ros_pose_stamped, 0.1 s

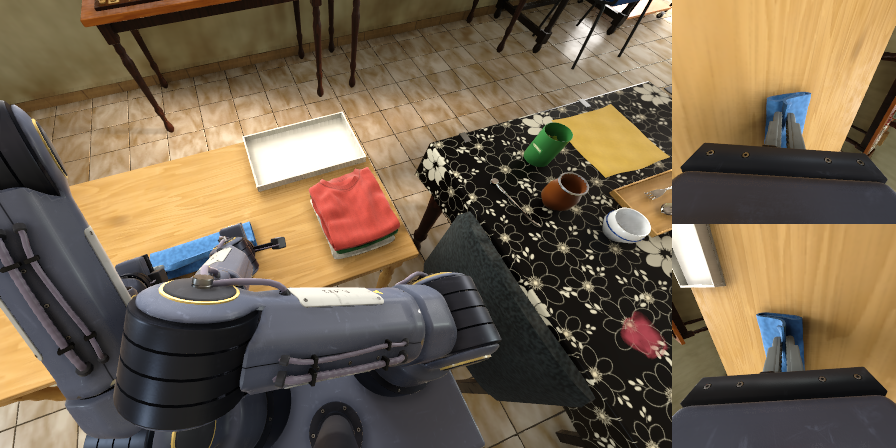R 415 99 37, 58 6 -81, -81 -3 -59, 6. L 404 299 37, 59 -1 -81, 81 3 59, 6. Base. Camera 34 -20 726, 45 -16 -88, -33 -94 0
right_pose: {position: {x: 0.4146, y: 0.0994, z: 0.0365}, orientation: {x: -0.689, y: 0.655, z: -0.201, w: 0.234}}
right_gripper: {position: 0.0062}
left_pose: {position: {x: 0.4045, y: 0.2994, z: 0.0372}, orientation: {x: 0.663, y: 0.683, z: 0.211, w: 0.224}}
left_gripper: {position: 0.0062}
base: {forward: 0.0000, left: 0.0000, turn_left: 0.000}

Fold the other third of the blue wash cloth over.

right_pose: {position: {x: 0.4169, y: 0.0998, z: 0.0378}, orientation: {x: -0.689, y: 0.655, z: -0.201, w: 0.234}}
right_gripper: {position: 0.0122}
left_pose: {position: {x: 0.4065, y: 0.2993, z: 0.0388}, orientation: {x: 0.663, y: 0.683, z: 0.212, w: 0.225}}
left_gripper: {position: 0.0122}
base: {forward: -0.0001, left: -0.0001, turn_left: 0.000}
